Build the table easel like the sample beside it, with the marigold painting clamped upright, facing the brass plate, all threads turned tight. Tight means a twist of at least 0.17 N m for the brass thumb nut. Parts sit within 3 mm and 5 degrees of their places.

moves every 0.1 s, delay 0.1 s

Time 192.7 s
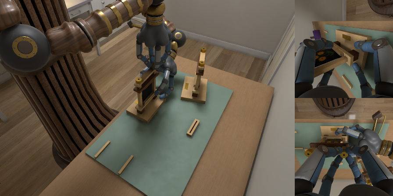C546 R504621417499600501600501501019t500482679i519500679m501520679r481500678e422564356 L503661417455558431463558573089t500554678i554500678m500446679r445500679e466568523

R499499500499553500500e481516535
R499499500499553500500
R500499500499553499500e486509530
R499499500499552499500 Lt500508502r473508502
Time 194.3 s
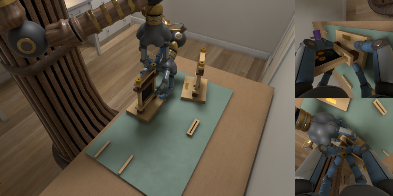C546 R504621418500600500435500424025t500478678i522500678m501523678r478501678e409573382 L503661417455557432464558573089t500554679i554500678m500446679r445500679e466568523

Rr498499501
R499500500t500499500i501500500
hold
R499500500500497500500
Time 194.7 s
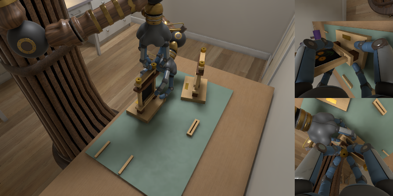C546 R504621418500600500435500424031t500475679i526500679m500526678r475500679e409573382 L503661417455557431463558573089t500554678i554500678m500446679r445500679e466568523

R499500499500489500500e503499494
R500500499500479500500
R500500498500465500500 Lt500508502
R499500500500455500500 Lr475508502
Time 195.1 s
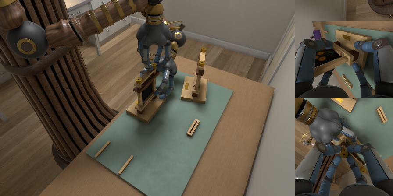C546 R504621418500600500464500407031t500475679i526500679m500526678r475500679e410573380 L503661417455557431463558573089t500554678i554500678m500446679r445500679e466568523

R499499500500451500500e504498489
R499499499500450500500
R499500498500449500500e507496482
R499500500501447501500
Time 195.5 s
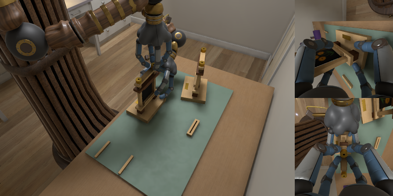C546 R504621418500600499539499408031t500475679i526500679m500525678r475500679e412572375 L503661417455557431463558573089t500554679i554500678m500446679r445500679e466568523

R499499499500447501500
R499499499500447500500e514490470
R499500499501447500500
R499500498501447501500e521484463
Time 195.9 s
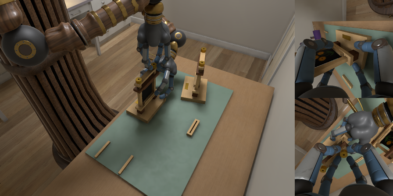C546 R504621418501600499594499466031t500475679i526500679m500526678r475500679e418567362 L503661417455557431463558573089t500554679i554500678m500446679r445500679e466568523

R500500499501447501500
R500499499500447500500e526477463 Lr475509502
R499499500500448500500
R499499500501448501500
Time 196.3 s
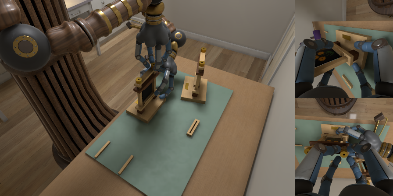C546 R504621417501600499589500545031t500475679i526500679m500526678r475500679e429558346 L503661417455557432463558573089t500554679i554500678m500446679r445500679e466568523

R500499500501447501500
R500499500501447501500e530469473
R500499500501447500500
R500499500501447500500 Lr476509502
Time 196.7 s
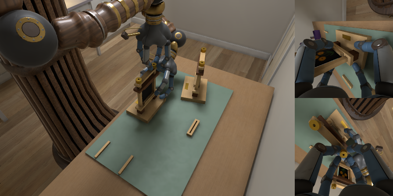C546 R504621417501600500528500596031t500475679i526500679m500526678r475500679e442545335 L503661417455558432463558573089t500554679i554500678m500446679r445500679e466568523

R499499500500447501500
R499499500500447501500
R500499500501447500500e528466489
R500500499501448500500
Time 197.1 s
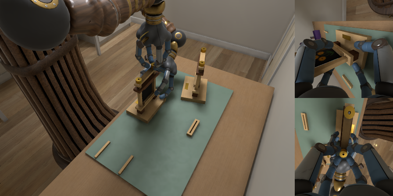C546 R504621418500600500449501586031t500475679i526500679m500526678r475500679e454530329 L503661417455558432463558573089t500554679i554500678m500446679r445500679e466568523

R500500499500448500500
R499499500500447500500
R499499500500447501500
R499499500501447501500
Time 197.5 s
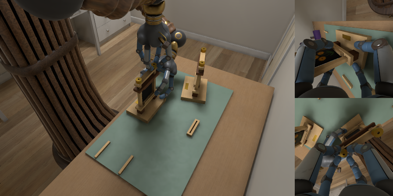C546 R504621418500600499402500522031t500475679i526500679m500526678r475500679e465516328 L503661417455558432463558573089t500554679i554500678m500446679r445500679e466568523

R500499500501448500500
R500499499500451500500t500503500i498500500m500498500r503500500
R499499499500461500500t500505500i495500500m500496500r505500500
R499499499500474500500t500505500r505500500e510484503
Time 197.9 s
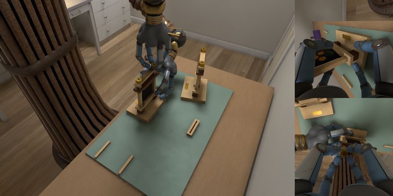C546 R504621417500600500412500452027t500477679i524500679m500524679r477500679e473505330 L503661417455557431463558573089t500554679i554500678m500446679r445500679e466568523

R499500500501488501500t500505500i495500500m500496500r505500500
R499500500500497501500t500505500i495500500m500495500r505500500
R499500500500500500500t500501499i499500499m500499499r502500499
Rt500504497i493500496m500494496r507500496 Lt500508501
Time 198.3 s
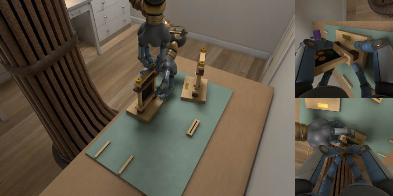C546 R504621418500600500418500443022t500480680i521500680m500522680r480500680e475502331 L503661417455557431463558573089t500554679i554500678m500446679r445500679e466568523

Rt500508495i488500493m500488493r512500493
R499500499t500510494i485500491m500485492r515500491
R499499499500506500500t500509495i485500492m500486493
R499499500500515500500r514500492
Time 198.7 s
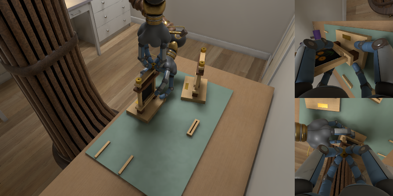C546 R504621418500600500416500446019t500482678i520500678m500521678r481500678e474503330 L503661417455557431463558573089t500554678i554500678m500446679r445500679e466568523

R499500500500528500500i486501493 Lr477509502
R500500499500541500500 Lt500508502
R499500499500549500500
R499500499500553499500
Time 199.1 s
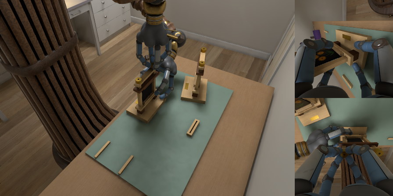C546 R504621418499600500400499500019t500482678i520499678m501520678r481501678e467513328 L503661417455557431463558573089t500554678i554500678m500446679r445500679e466568523

R499500500500553499500e479529499
R499500500500553500500
R499500500500553500500
R499500500499553500500
